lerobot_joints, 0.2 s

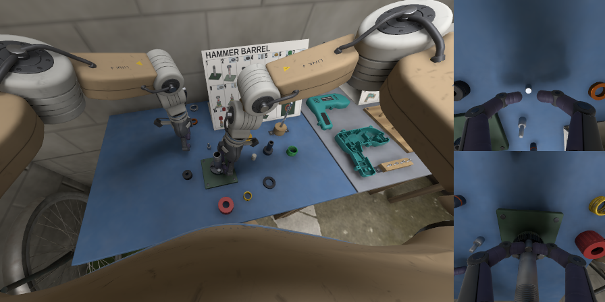R joints 99 5 -112 100 -54 5 -3, 335 -18 45, -4 24 -97, -99 -14 0, 7, tips 0 -13 129, 0 10 130. L joints 95 -2 -117 61 -67 16 -25, 460 111 25, 0 0 -100, 100 -1 0, 22, tips 0 20 130, 0 -19 131. Torso joints 523. Base. Head -6 57. Camera 90 -7 528, 53 -6 -85, -10 -99 0
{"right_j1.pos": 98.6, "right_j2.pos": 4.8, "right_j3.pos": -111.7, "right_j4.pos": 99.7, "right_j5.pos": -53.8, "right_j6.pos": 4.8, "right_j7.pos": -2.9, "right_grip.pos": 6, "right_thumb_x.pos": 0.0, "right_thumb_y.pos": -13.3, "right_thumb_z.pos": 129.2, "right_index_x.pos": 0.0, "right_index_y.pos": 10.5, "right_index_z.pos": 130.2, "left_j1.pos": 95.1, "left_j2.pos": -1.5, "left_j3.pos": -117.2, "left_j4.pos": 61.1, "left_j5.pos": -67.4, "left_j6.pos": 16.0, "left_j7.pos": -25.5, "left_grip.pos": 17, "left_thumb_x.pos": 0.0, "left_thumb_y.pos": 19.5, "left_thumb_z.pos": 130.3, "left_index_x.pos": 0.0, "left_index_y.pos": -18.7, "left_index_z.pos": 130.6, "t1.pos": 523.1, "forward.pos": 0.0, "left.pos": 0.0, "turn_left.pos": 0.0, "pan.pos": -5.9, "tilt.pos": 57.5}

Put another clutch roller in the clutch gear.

{"right_j1.pos": 98.7, "right_j2.pos": 4.8, "right_j3.pos": -111.7, "right_j4.pos": 99.7, "right_j5.pos": -53.8, "right_j6.pos": 4.8, "right_j7.pos": -2.9, "right_grip.pos": 0, "right_thumb_x.pos": 0.0, "right_thumb_y.pos": -11.3, "right_thumb_z.pos": 127.7, "right_index_x.pos": 0.0, "right_index_y.pos": 6.5, "right_index_z.pos": 128.2, "left_j1.pos": 93.2, "left_j2.pos": -2.1, "left_j3.pos": -118.1, "left_j4.pos": 59.6, "left_j5.pos": -66.2, "left_j6.pos": 15.4, "left_j7.pos": -26.0, "left_grip.pos": 9, "left_thumb_x.pos": 0.0, "left_thumb_y.pos": 13.5, "left_thumb_z.pos": 130.3, "left_index_x.pos": 0.0, "left_index_y.pos": -13.7, "left_index_z.pos": 130.6, "t1.pos": 523.1, "forward.pos": 0.0, "left.pos": 0.0, "turn_left.pos": 0.0, "pan.pos": -5.9, "tilt.pos": 57.5}
